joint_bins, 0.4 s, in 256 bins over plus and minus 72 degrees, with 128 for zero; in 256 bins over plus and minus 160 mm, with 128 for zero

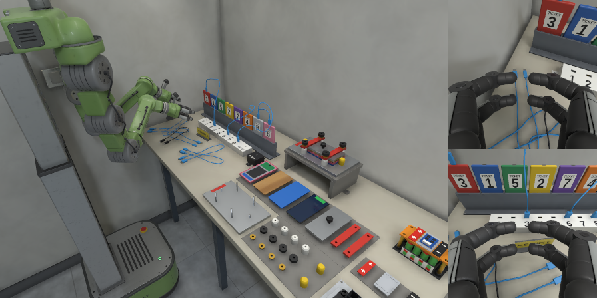R joints -48 4 1 105 111 80 -64, 541 68 939, 88 -2 -47, 0 -100 3, 14, tips 19 -15 130, 18 15 130, -18 16 131, -18 -15 130. L joints -1 -7 2 126 10 -89 134, 539 259 943, 70 26 -66, 33 -94 -1, 14, tips 18 15 130, 18 -15 130, -18 -16 131, -18 15 130. Torso joints 735. Base. Camera -32 -1146 1557, 45 71 -54, 83 -56 -5

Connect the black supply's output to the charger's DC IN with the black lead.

132 138 140 121 136 196 71 29 128 128 128 128 128 128 128 128 128 128 128 128 141 141 125 125 195 44 162 29 128 128 128 128 128 128 128 128 128 128 128 128 130 128 128 128
